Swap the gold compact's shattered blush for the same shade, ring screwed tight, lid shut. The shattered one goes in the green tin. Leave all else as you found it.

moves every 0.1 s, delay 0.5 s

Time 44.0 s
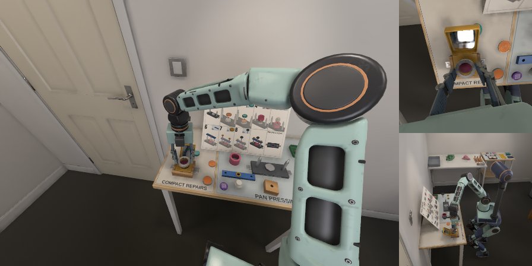C540 R482621348500600500600500502057e548523298

R500507499
R500505500
R500503500
hold
hold
R499503499500510500500
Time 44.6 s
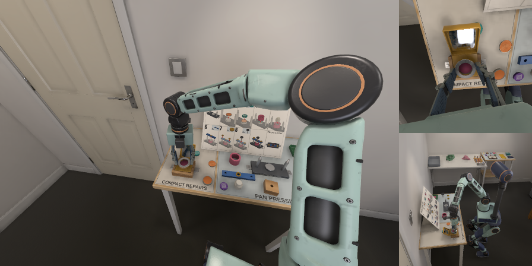C540 R482624348500600500600500502057e548524299

R499503499500521500500
R499503499500531500500
R499503499500540500500
R499503499500546500500
R499503499500549500500
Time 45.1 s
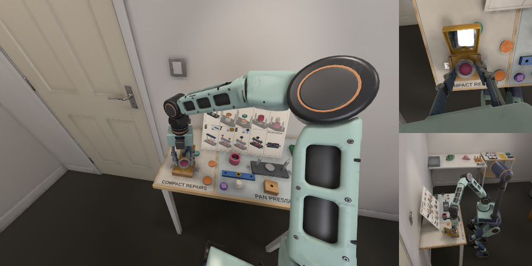C540 R482624348500600500600500502057e548524299

R499503499500551500500
R499503499500551500500
R499503499500550500500
R499503499500550500500
R499502499500551500500
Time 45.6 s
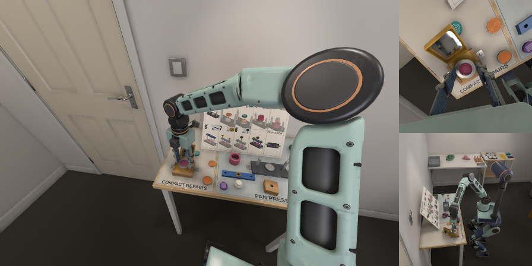C540 R481625348500600500582500443057e543521295

R499502499500551500500
R499502499500550500500
R499502499500550500500
R499502499500551500500
R499502498500550500500
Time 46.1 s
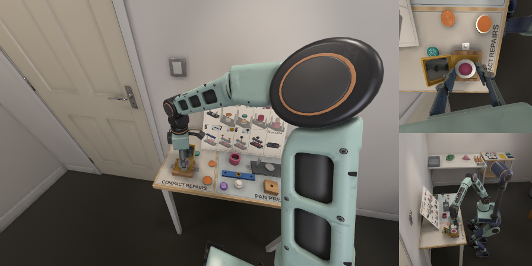C540 R482625348500600500502500400057e536517290

R499502498500551500500
R499502498500551500500
R499502498500551500500
R499502498500551500500
R499502498499551500500
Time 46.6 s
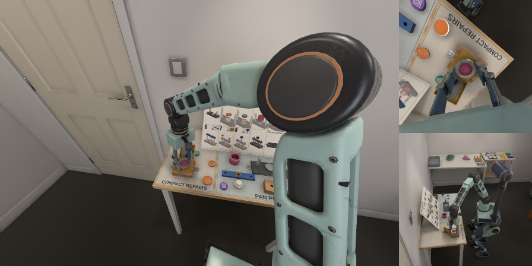C540 R482625348500600500419500441057e531516287

R499502498499551500500
R498502498500551500500
R498502498500550500500
R498502498499551500500e495501499
R498502499499551500500
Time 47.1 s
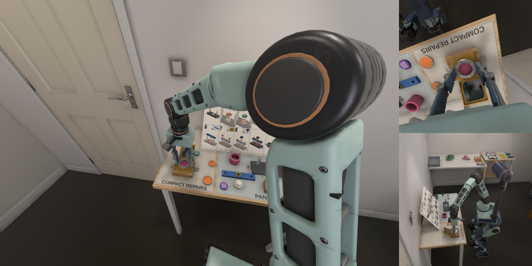C540 R482625348500600501405500531057e526515283

R498502499500550501500
R498502499500549500500
R499502498499542500500
R499502499499532500510
R499502499500519500500
